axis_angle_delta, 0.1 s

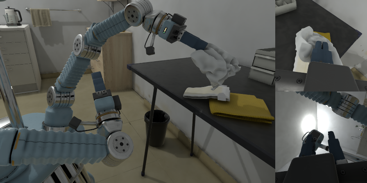R 449 -18 910, -57 61 55, -26 50 -83, 30. L 739 96 1017, 91 -9 -39, -10 -100 0, 2. Camera 741 -458 1104, -31 86 -41, 94 34 1

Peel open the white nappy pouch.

right position: 0.0 0.0 0.0; rotation: 0.45 0.46 0.77 0.1
left position: 0.9 0.0 -0.7; rotation: -0.10 -0.98 0.17 0.3; gripper: 0.0
